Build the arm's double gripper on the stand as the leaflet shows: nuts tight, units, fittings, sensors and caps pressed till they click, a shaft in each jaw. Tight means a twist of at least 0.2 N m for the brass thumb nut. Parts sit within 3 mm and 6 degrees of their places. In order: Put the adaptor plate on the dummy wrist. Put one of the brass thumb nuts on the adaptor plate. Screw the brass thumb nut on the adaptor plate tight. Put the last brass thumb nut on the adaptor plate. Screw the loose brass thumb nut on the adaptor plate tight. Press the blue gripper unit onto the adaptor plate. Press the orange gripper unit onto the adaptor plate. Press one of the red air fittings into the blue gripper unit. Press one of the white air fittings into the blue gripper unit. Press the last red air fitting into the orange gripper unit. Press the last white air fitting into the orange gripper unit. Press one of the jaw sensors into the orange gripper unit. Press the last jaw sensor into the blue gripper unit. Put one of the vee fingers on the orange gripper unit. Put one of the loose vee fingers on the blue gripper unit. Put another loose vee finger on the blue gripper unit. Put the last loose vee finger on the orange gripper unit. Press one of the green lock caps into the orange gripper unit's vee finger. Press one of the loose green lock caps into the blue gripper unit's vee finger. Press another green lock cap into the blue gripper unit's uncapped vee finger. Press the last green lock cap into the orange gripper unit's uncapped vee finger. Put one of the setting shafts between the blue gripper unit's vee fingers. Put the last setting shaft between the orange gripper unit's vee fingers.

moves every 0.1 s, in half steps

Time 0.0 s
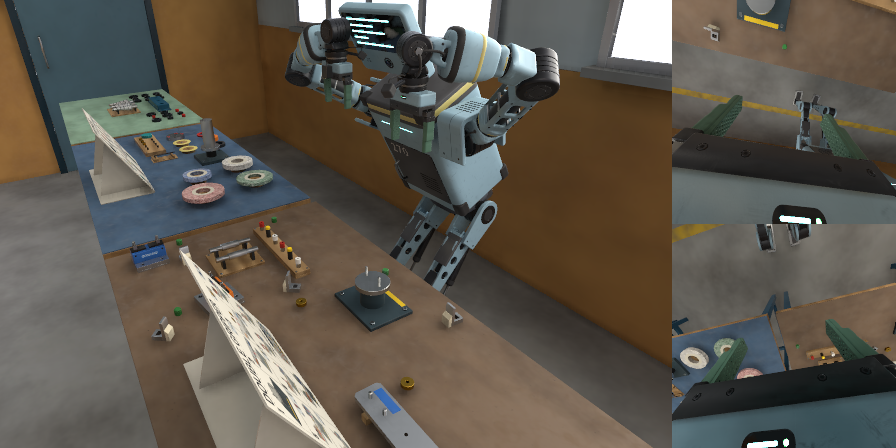C529 R495593623500600499550499414110e461575683 L539594522500600501449499586110e613558533

hold
R500492500 L500492500
R502476501e504478501 L502476501e503480503
R504460501499500502500e507460504 L502458501499500502500e505460505
R502452501e510452506 L502450501e506450507
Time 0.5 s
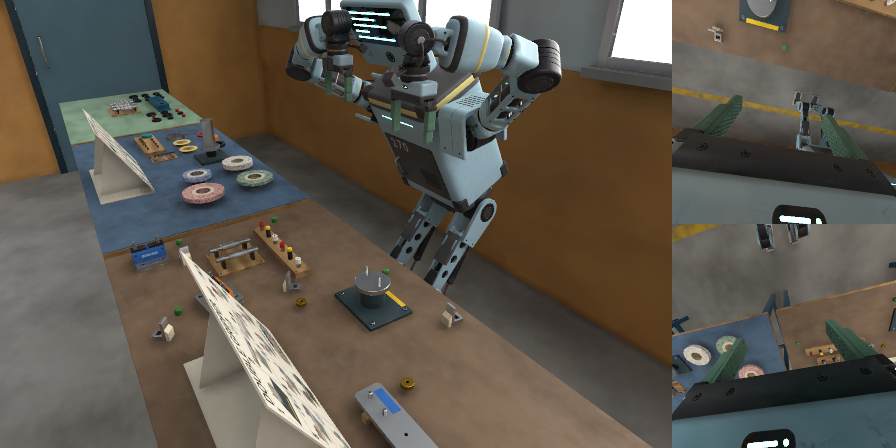C529 R495587624499600499551499414110e463570683 L540587523499600500449499586110e614554534

R500458500e507458504 L500458500e502452506
R498472499e503466505 L498472499e499458502
R495490497501500498500 L495492497501500498500e496476499
hold
hold
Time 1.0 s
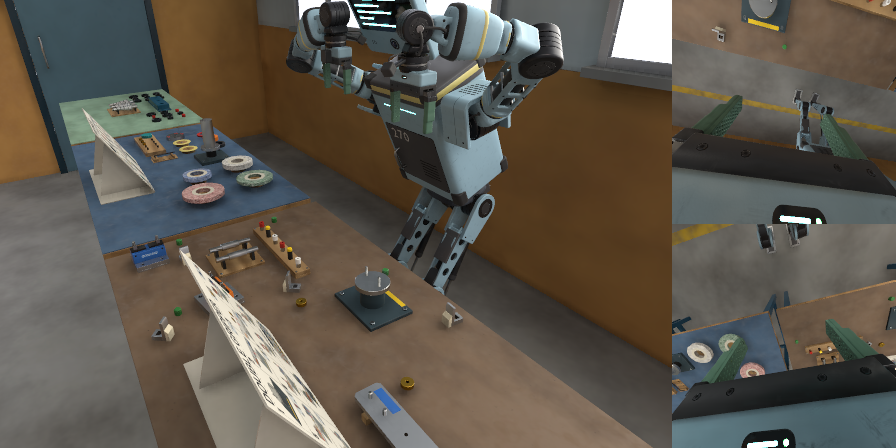C529 R494582623500600500550499414110e463563684 L539583522500600501449499586110e613545535

hold
R502498501
hold
L500500500 B501501500
B502504500
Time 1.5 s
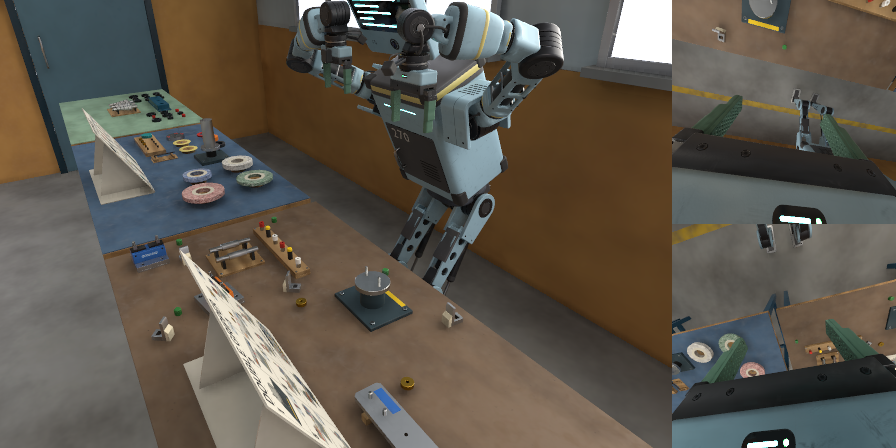C529 R494582623500600499550499414110e464563684 L539583522500600501449499586110e613545535

B504507500
B506511500
B507514500
B509517500
B510520500
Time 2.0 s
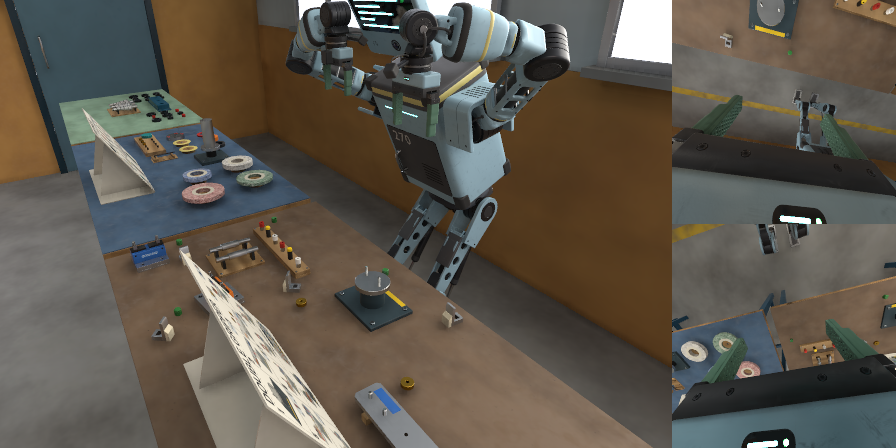C529 R495582615500600499550499414110e464563677 L540583514500600501449499586110e614546528

B512522500
B513525500
B515527500
B516530500
B517532501
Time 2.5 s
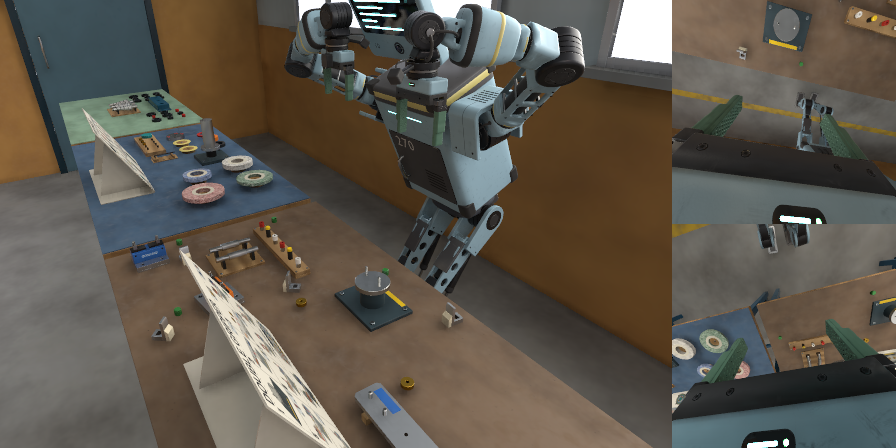C529 R496582598500600499550499414110e465563661 L541583497500600501449499586110e615545512

B518534501
B519535500
B519536500
B520537500
B520538500
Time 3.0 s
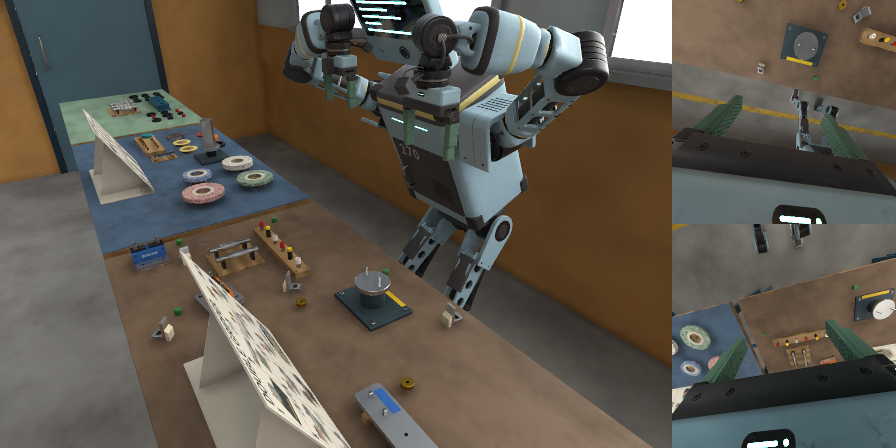C529 R497582576500600499551499414110e466563638 L542583475500600501449499586110e616546490

B520539500
B521539500
B521539500
B520538500
B520538500
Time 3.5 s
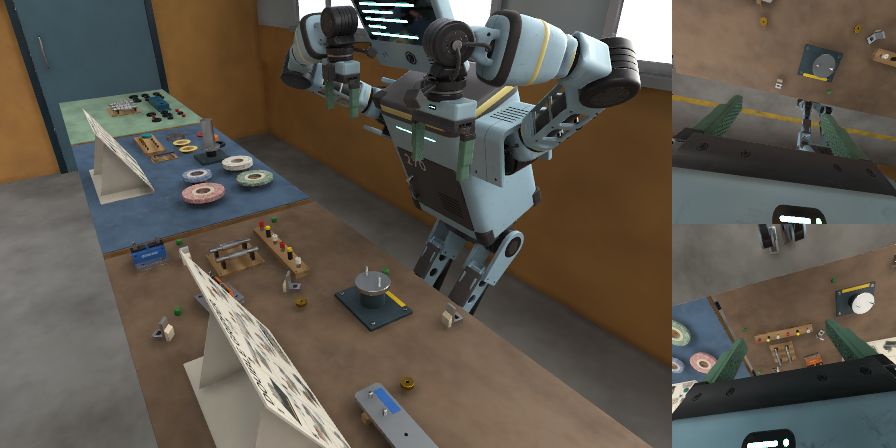C529 R498582551500600499551499414110e467563614 L543583450500600501449499586110e617546465

B520537500
B519536501
B518534501
B517533500
B517531500
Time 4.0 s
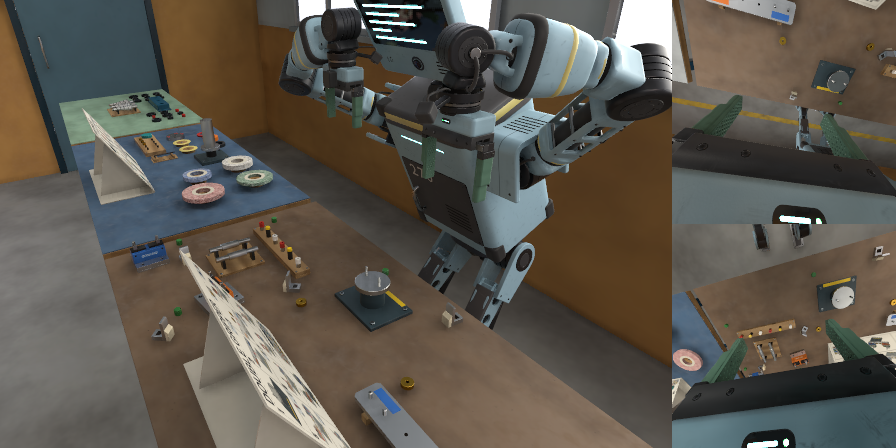C529 R499582530500600499551499414110e468563592 L544583429500600501449499586110e618546443

B516529500
B514526500
B512524500
B511521500
B510518500
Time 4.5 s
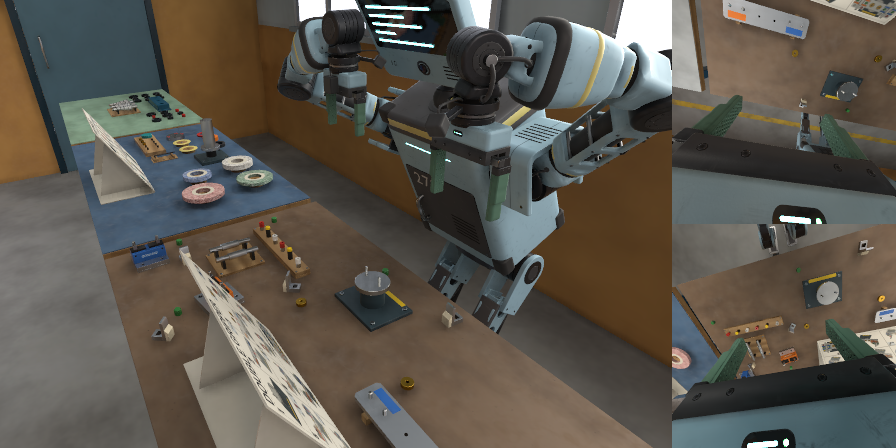C529 R500582514500600500551500414110e469563576 L545583413500600501449499586110e619546427

B508515500
B507512500
B505509500
B503506500
hold
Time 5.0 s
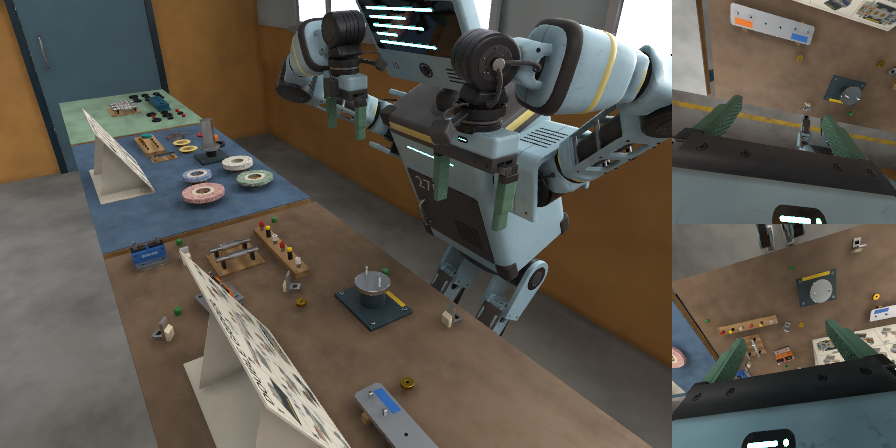C529 R500582508500600500551500414110e469563569 L545583407500600501449499586110e619546420

hold
hold
hold
hold
hold
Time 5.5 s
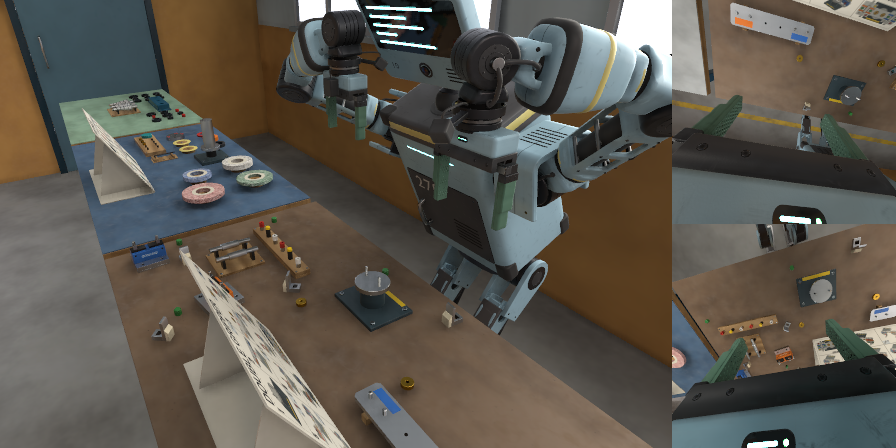C529 R500582509500600499551499414110e469563569 L545583408500600501449499586110e619545421

L501500498
L505500495
L511500487501500502500
L518500476499500504500e520508499
L524502467500500506500e529510499
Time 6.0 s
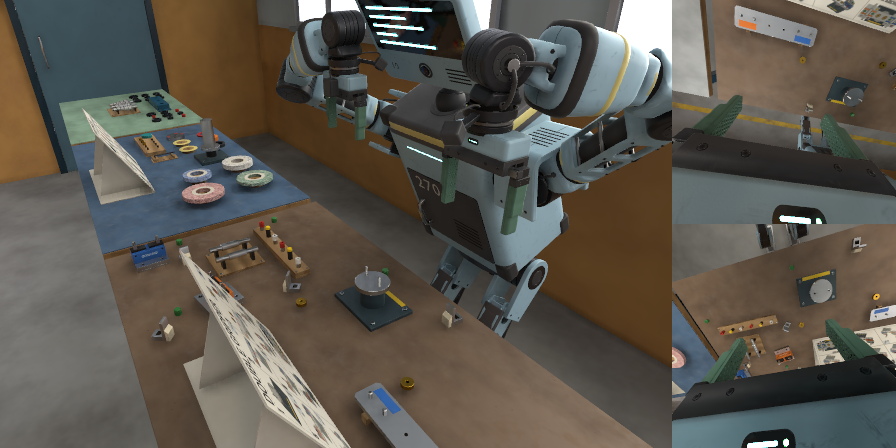C529 R500582508500600499551499414110e469563569 L548583404498600501449498586110e622547420

L531504461500500508500e534514497
L538506455500500508500e538520496
L544510449500500508500e542526493
L548516446501500510500e545532492
L551522443501502510500e547536491
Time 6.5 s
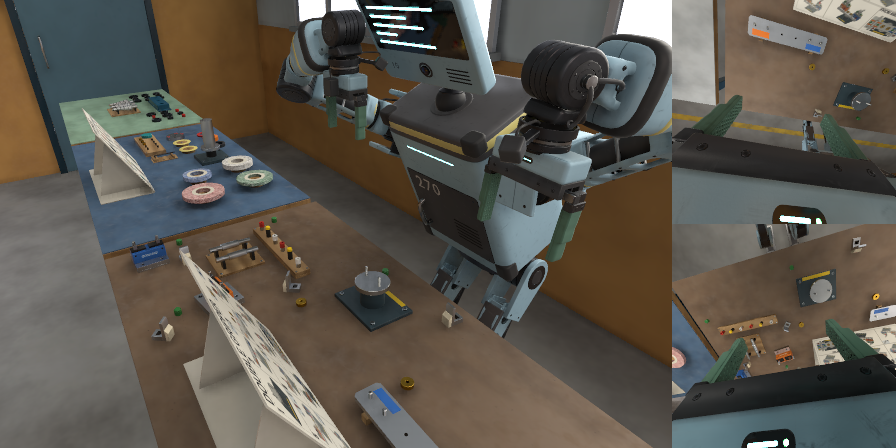C529 R500582509500600499551499414110e469563569 L560586390488599501450493586110e633553419

L553532442501504510500e547544491
L553540442501506510500e545550490
L551550445501510510500e542556489
L546558446503512512500e538560488
L539568452503514512500e531566485
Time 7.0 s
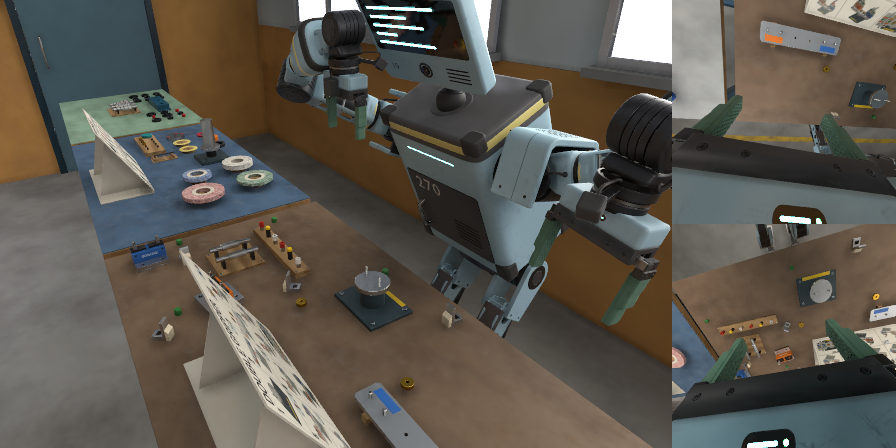C529 R500582509500600499551499414110e469563569 L574599375477597505458486590110e645568415

L528578457503518510500e524572483
L515584465503522510500
L505590472502524508500e505574480
L494596479502526506500e494576479
L482596486501530504500e481572476
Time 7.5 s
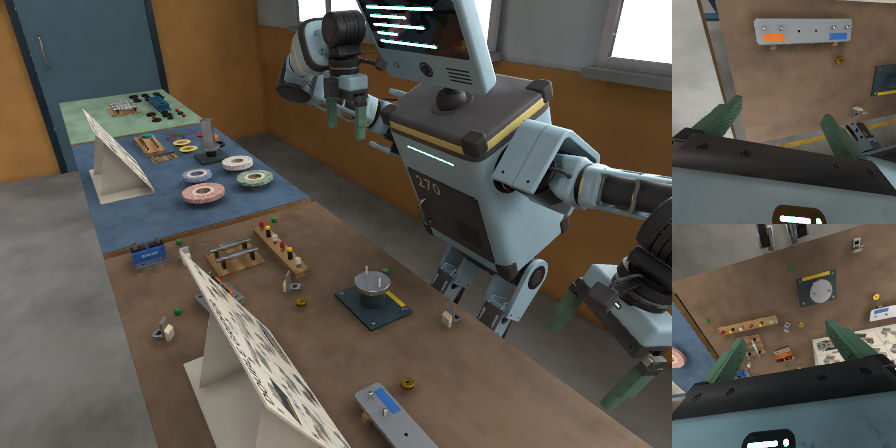C529 R500582509500600499551499414110e469563569 L576623367471595513481481596110e648588410

L470592496501534502500e472568474
L457586501498538501500
L446580508496540501500e454558475
L439574512496542499500e448544477
L433562514494544500500e440536479
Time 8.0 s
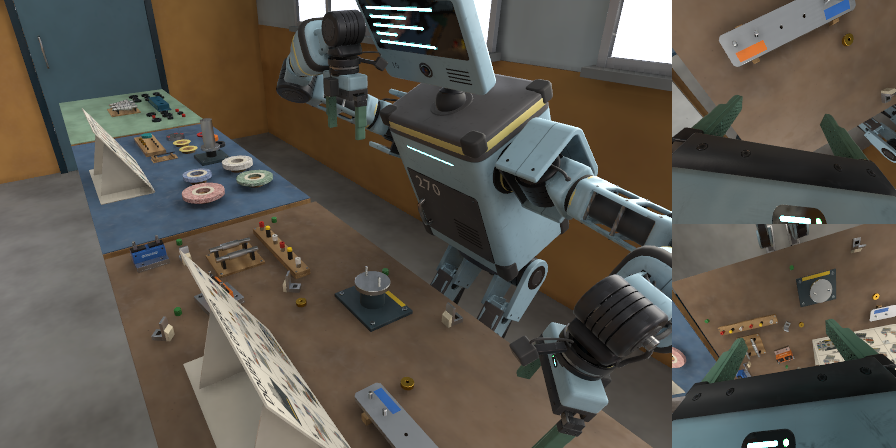C529 R500582508500600499551500414110e469563569 L563645368476595521517483597110e637604404

L424552518491548498500e432530479
L425544520489546497500e433522483
L430532519487544497500e436514486
L434524518486542495500e435508489
L438516515484540496500e437500490
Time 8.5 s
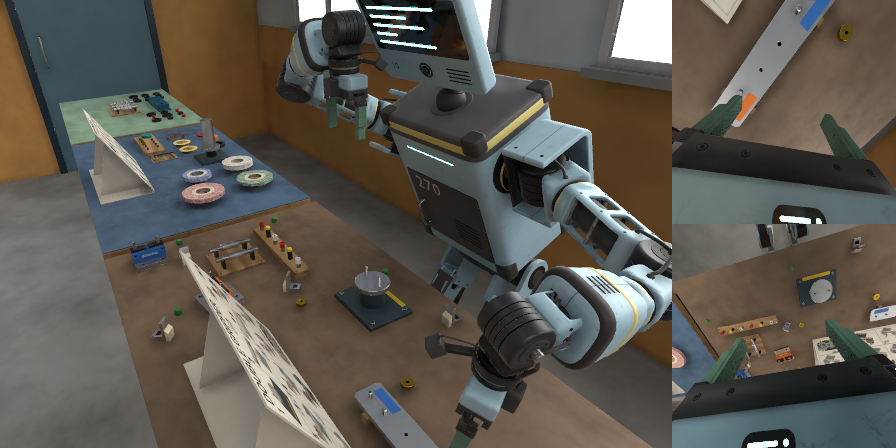C529 R500582509500600499551500414110e469563569 L543655373488598518557492582110e619610399

L442508514484538496500e447490494
L447502512484534496500e449488495
L453498509486532495500e449488497
L460496507486528495500e458488499
L466494505486524495500e465486499
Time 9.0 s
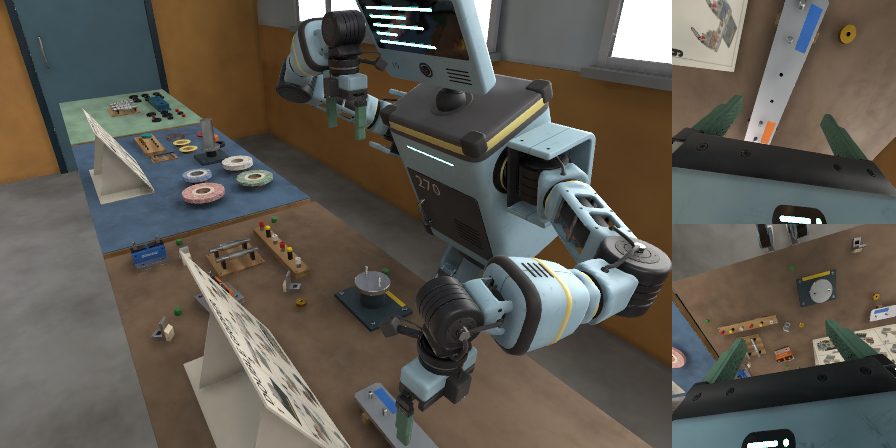C529 R500582509500600499551500414110e469563569 L530655375497600507579498562110e605607398

L472492503488520495500e471488501
L478492502491516496500e473490501
L484494500493512498500e482490501
L490498501496508499500e492492500
L494498502
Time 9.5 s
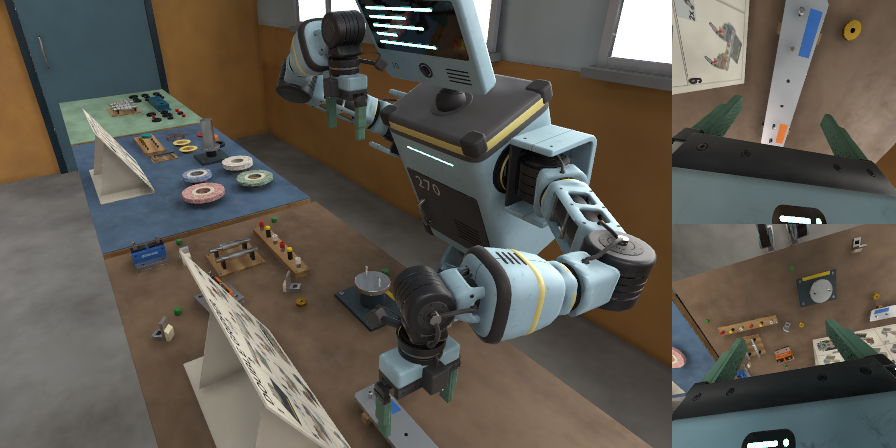C529 R500582509500600499551499414110e469563569 L525654375500600500586500552110e599604398

hold
L500500500500500500500
L500500500
hold
R493506504 L500508500500500500470
R476516513500496500500e493500529 L500524500
R455528525500494500500e488498557 L500540500
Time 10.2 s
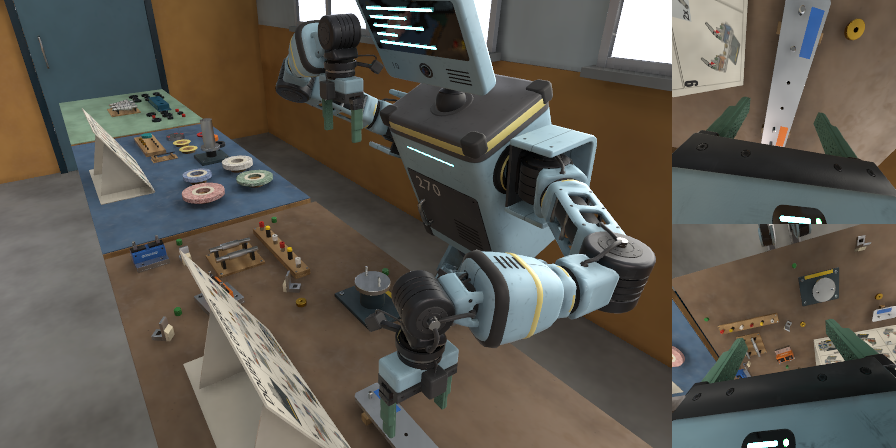C529 R497584510500600500552500415110e468564572 L525657375500600500586500552083e599605398

R435540536500490500500e488498578 L501550502
R422548542500488500500e492500585 L499548502
R418550543500488500500e498500583 L500538500
R420550542500490500500e497508575 L500522500
R421548544500490500500e490528563
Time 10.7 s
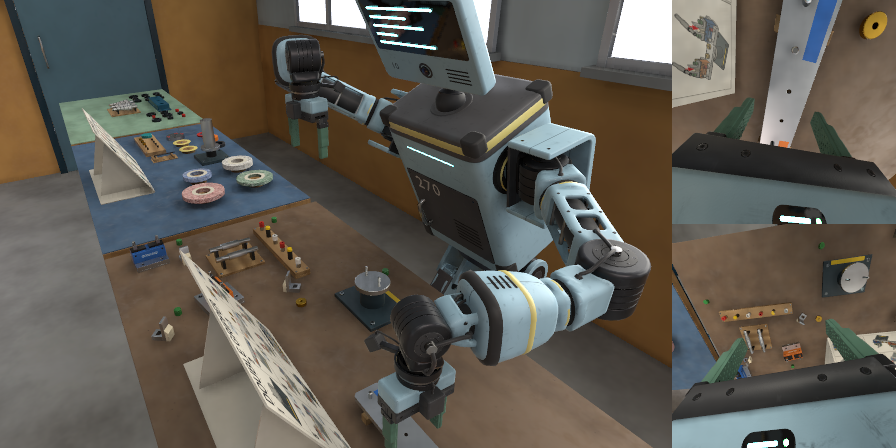C529 R476598521500600500561499421110e466564593 L525667376500600500586500552080e599609398

R421550544500488500500e487540551 L500502500
R418552543500488500500e488544549
R420552542500488500500e492542546
R420550542500488500500
R420550542501490502500
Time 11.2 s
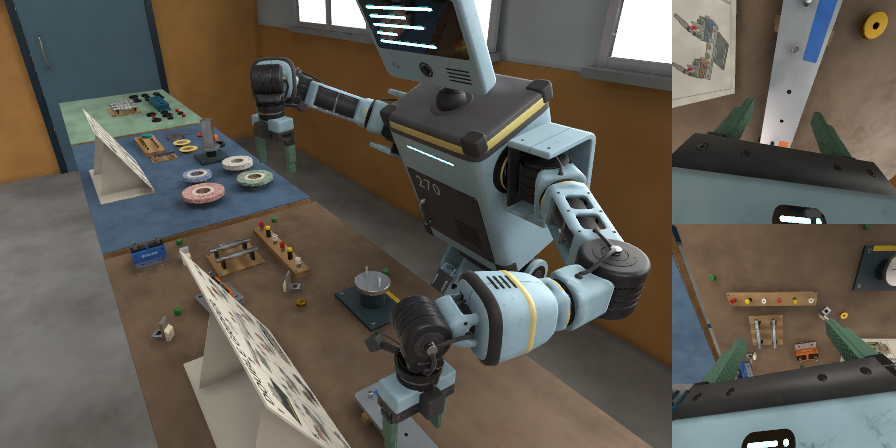C529 R453612533501600499570499428110e463576606 L525667376500600500586500552080e599608398

R420550542501490502500
R424548541500488500500
R429544538500490500500
R442536530501492502500
R460526521501494502500
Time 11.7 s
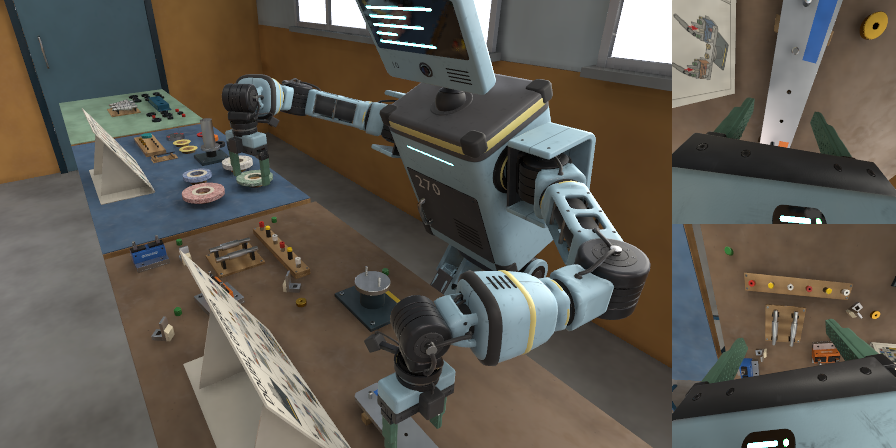C529 R435624543501600500576499435110e462585613 L525667376500600500586500552080e599608398

R478514512
R491506505
hold
hold
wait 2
L505516497
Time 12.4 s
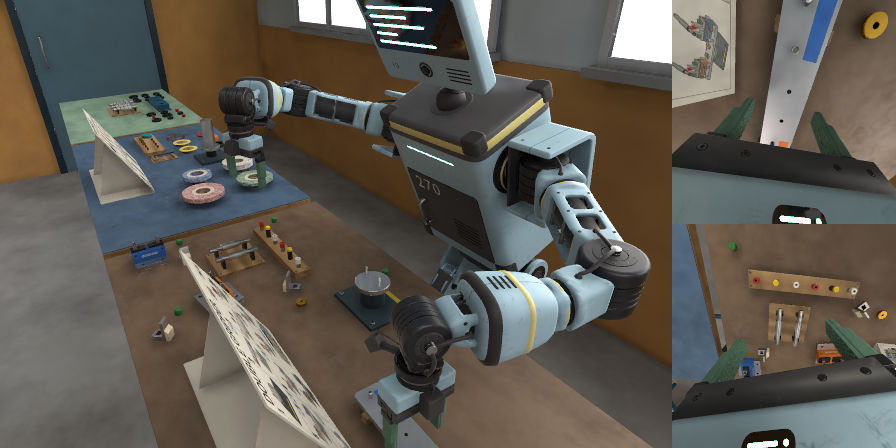C529 R433625544500600500576500435110e462586613 L525667376500600500586500552080e599608398

L509532495
L507536496
L501526498
L500514500
hold
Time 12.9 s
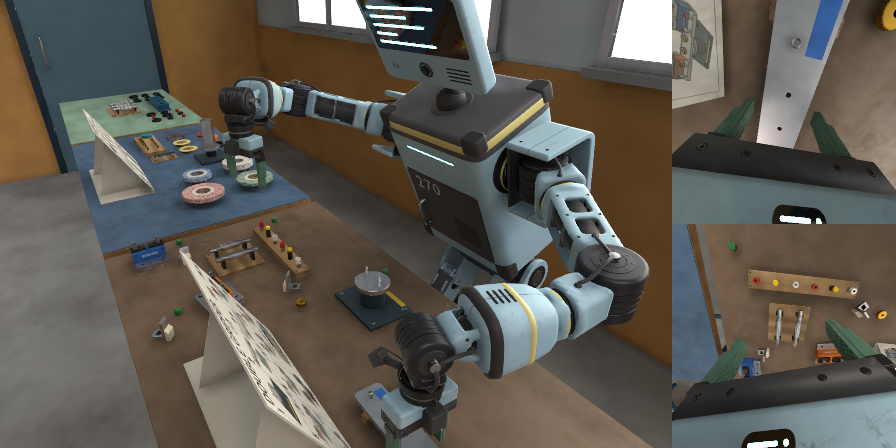C529 R433625544500600500576500435110e462586613 L526674375500600500586500552080e599611398

hold
L500500500
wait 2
L500500500500500500460
L500500500500500500460
L500500500500500500460
L500500500500500500460
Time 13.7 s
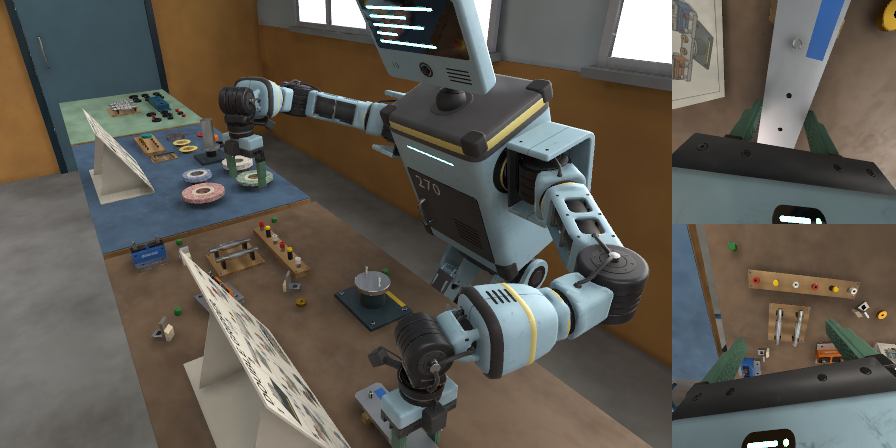C529 R433625544500600500576500435110e462586613 L526674375500600500586500552058e599611398

L500500500500500500490
L500500500500500500490
L499490502500500500490
L498470507
R500498500 L492452525
L486444556
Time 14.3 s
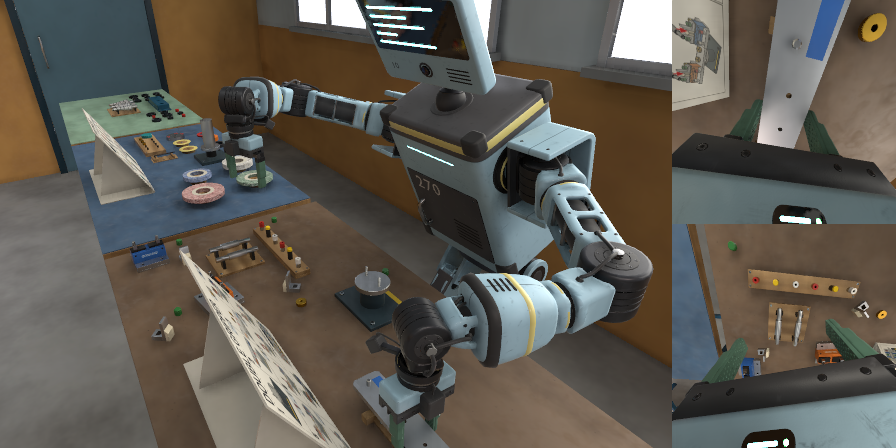C529 R433625544500600500576500435110e462586613 L525668379500600500585500552058e600610398

L479446582
L474452596
L473464600e480488501
L474470602e476490502
L474474604e468494504
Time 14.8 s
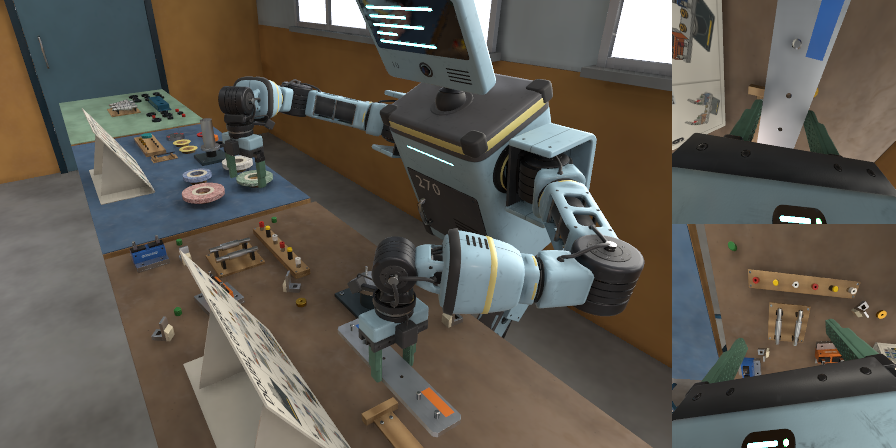C529 R433625544500600500576500435110e462586613 L518657405500600500586500552058e596607398

L472476605501500502500e460496507
L472478603e453494509
L474480604e449496510
Re502494501 L474482604e438496517
L472482605502502499500e437496519
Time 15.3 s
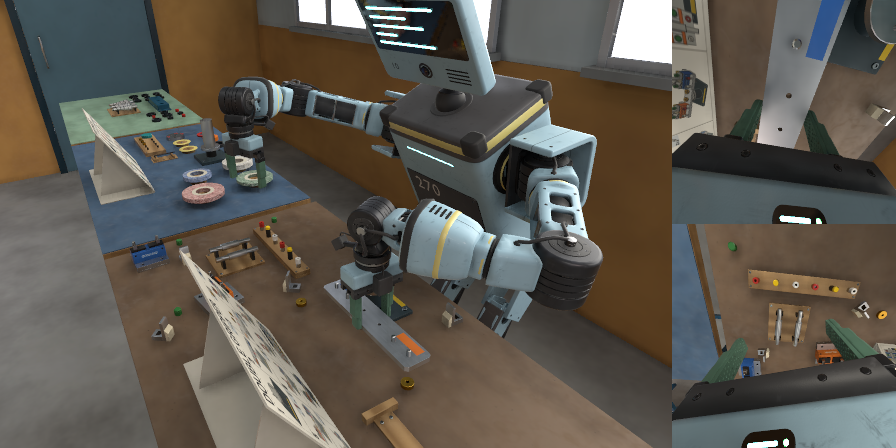C529 R433624544500600500576500435110e462586613 L511652433500600499585500552058e582606401

L472482605e432494525
L474486604e429496529
L474484602e427494536
L476486602e430494540
L479488591e436494540
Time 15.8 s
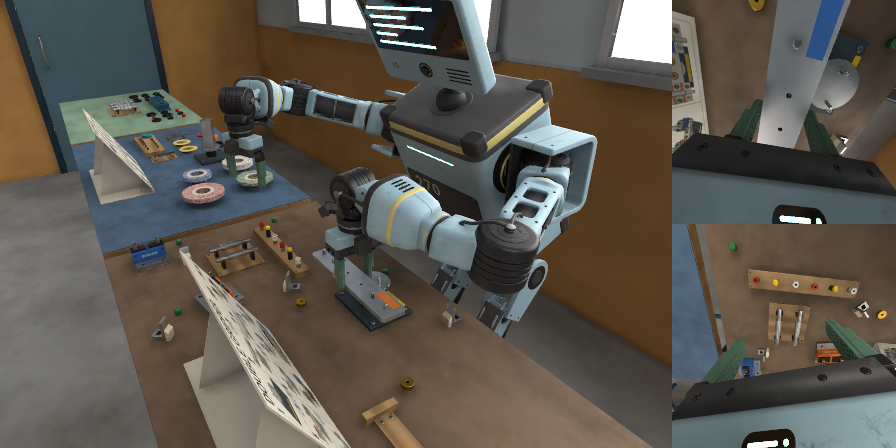C529 R433625544500600500576500435110e462585613 L503649461501600499586500551058e562604410

L482490571e453496531
L489500544502500501500e471502522
L495512520e490508509
L499518504e500508500
hold
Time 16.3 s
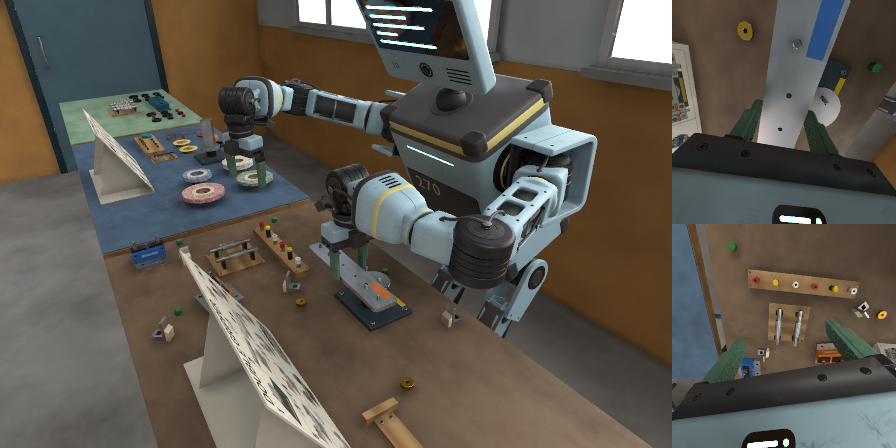C529 R433625544500600500576500435110e462585613 L501652469500600500586500552058e555605415

hold
hold
hold
hold
L521498509
L542498518
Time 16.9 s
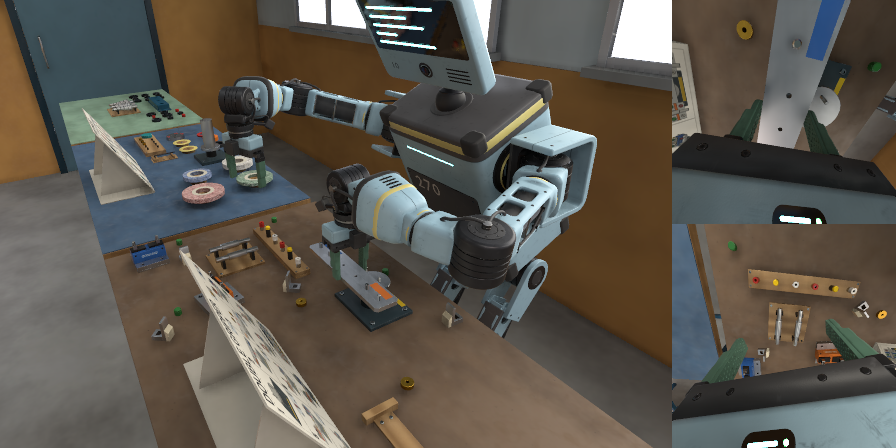C529 R432625544500600500576500435110e462585613 L503652470500600500586500552058e555605414

L554496525
L557496526
L543504520
L523510510
L509512504
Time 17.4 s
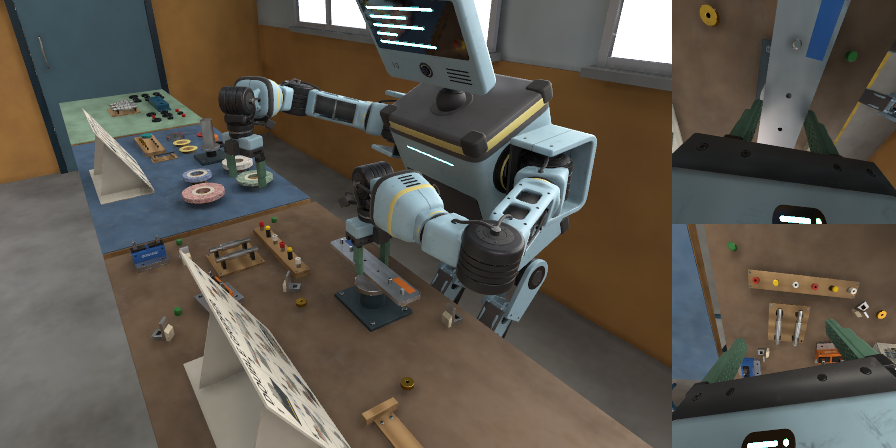C529 R433625544500600500576500435110e462585613 L515653475500600500586500552058e558607412

L502514501
L500520500
L500526500
L500526500
L500518500
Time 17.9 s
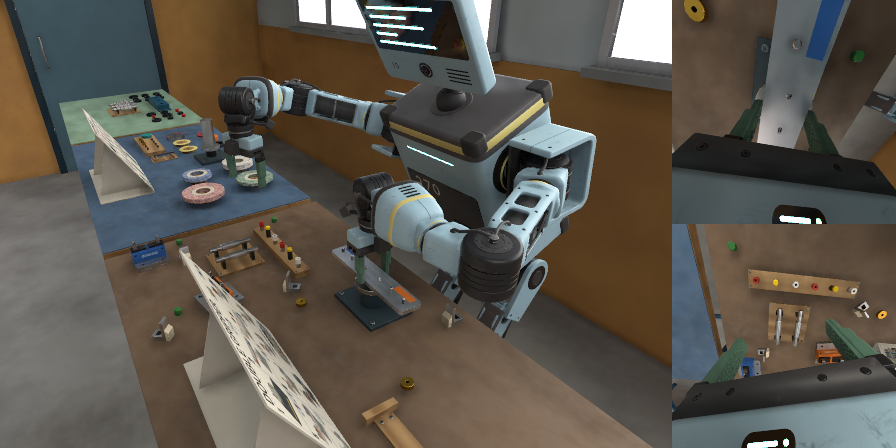C529 R433625544500600500576500435110e462585613 L515659475500600500586500551058e558611412

L500508500
hold
hold
L501502502500500500522
hold
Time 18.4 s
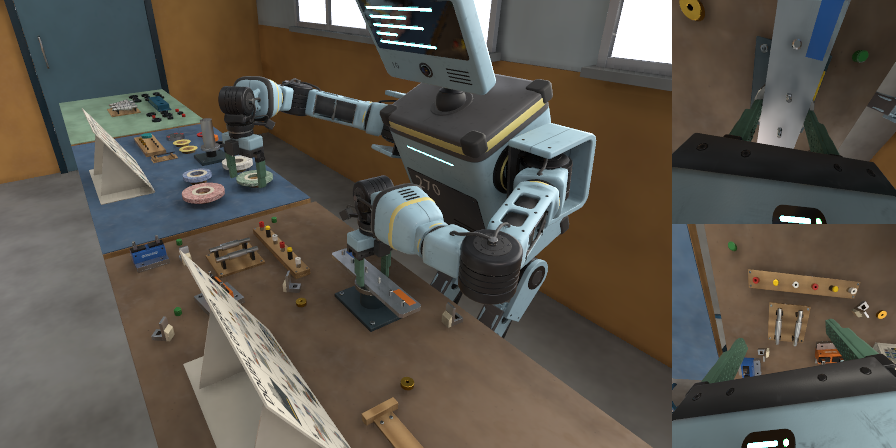C529 R433625544500600500576500435110e462585613 L515661475500600500586500552064e558611413

hold
hold
R506504490500498500500 L501488498
R516512473500494500500 L501468498500498500500
R526520451500492500500 L502448491500488500500e503466495
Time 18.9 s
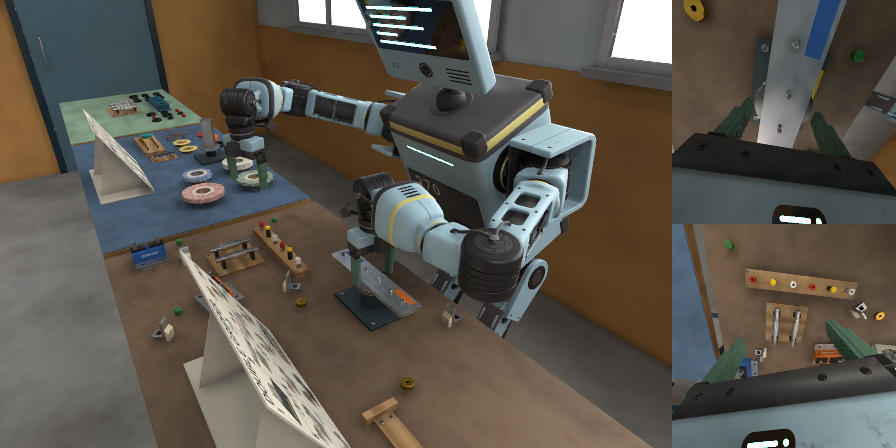C529 R434626541500600500578500437110e462585612 L515658475500600500585500552080e558610412

R538528434500488500500 L503432479500476500500e511456489
R545534422500486500500 L507428463500468500500e524458481
R547536419500486500500 L509434448500466500500e538466473
R546536417498486501500 L511442435500466500500e547472473
R546538417498486501500 L514450428500466500500e556476470
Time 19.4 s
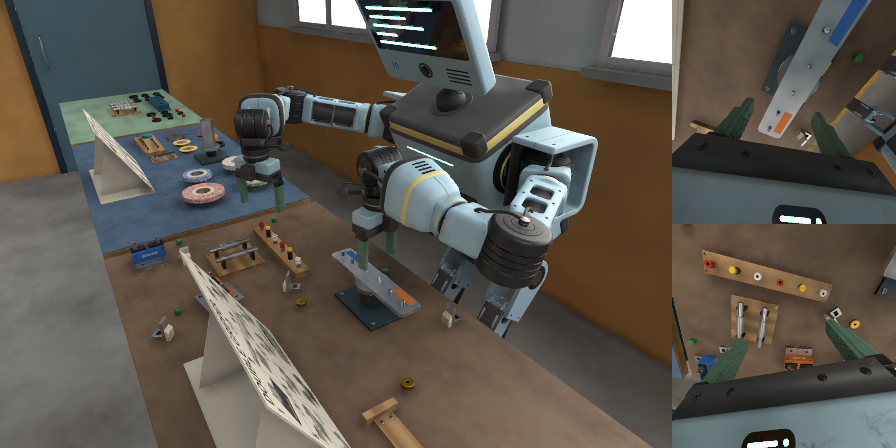C529 R446635521500600500585500447110e459587596 L517640464500600500568500574080e566600407

R547540419500486500500 L515456424500466500500e557476474
R547540419499486498500 L514460422500466500500
R545542422499484498500 L514466420500466500500
R543542422498484501500 L516470419499466498500e561472481
R543544422498486501500 L515474417499464498500e558466486
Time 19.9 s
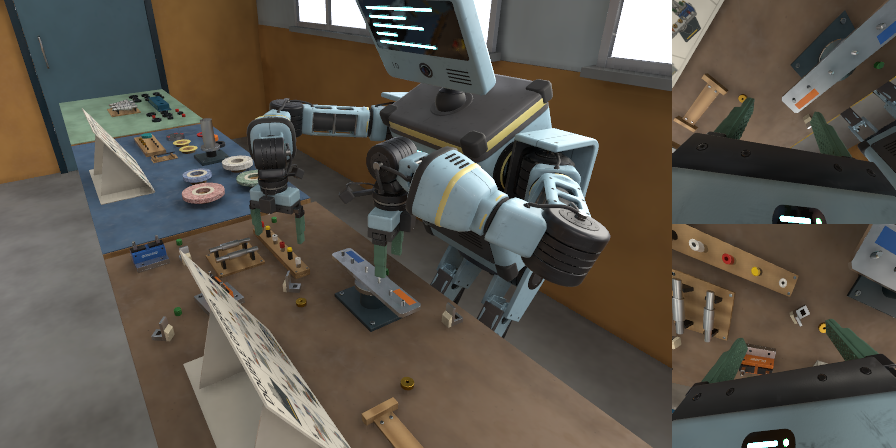C529 R458646499500600500591499460110e459592576 L521629443500600500540500592080e583594401

R544548424500486500500 L515474417500464500500
R542552425500486500500e519520424 L516478415500466500500
R540556427498486501500 L516482413498466501500
R537560436498486501500 L515488417498468501500
R529564453500488500500 L514494428500470500500
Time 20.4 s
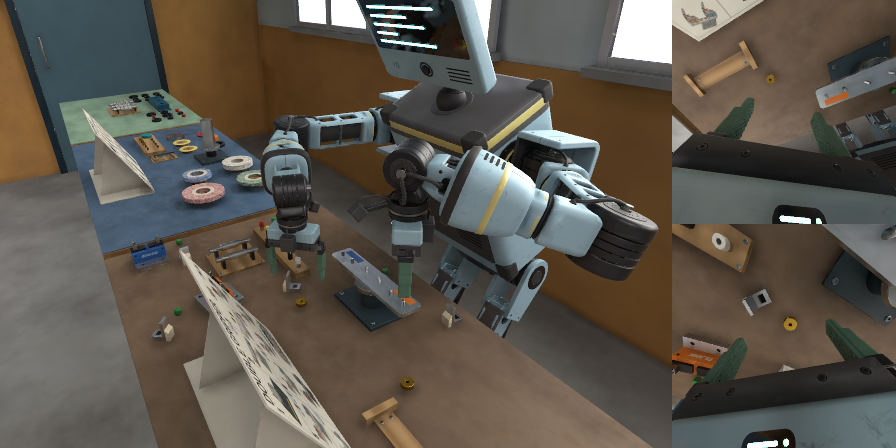C529 R470661479501600500596499472110e464599556 L526624420500600500509500600080e596592398

R517554471500492500500 L512498443500476500500
R507542488498496501500 L507504463498484501500
R501526498498498501500 L503506481498492499500
L500504494
R498500501 L499502498500500500500
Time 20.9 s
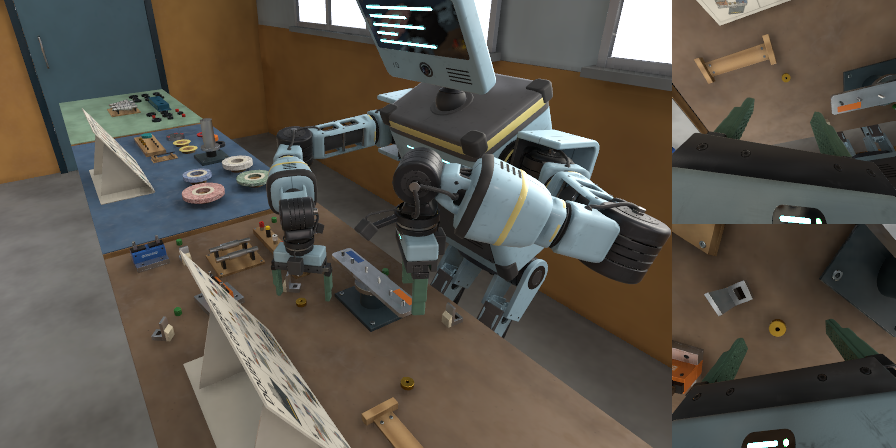C529 R472671475501600500597499476110e466604551 L528624411500600500495500600080e600593398

hold
hold
hold
R493516504500500500460
R486532508500500500460
